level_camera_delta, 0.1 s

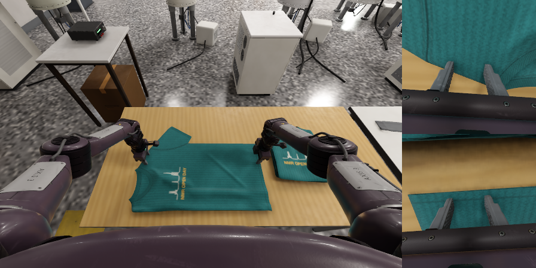R 318 812 414, 0 100 0, 1 0 -100, 51. L -308 811 409, 0 100 0, 1 0 -100, 50. Base. Head 0 54. Camera 831, 0 82 58, 100 0 0

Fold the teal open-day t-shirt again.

R500500500 L500499500 B500500500
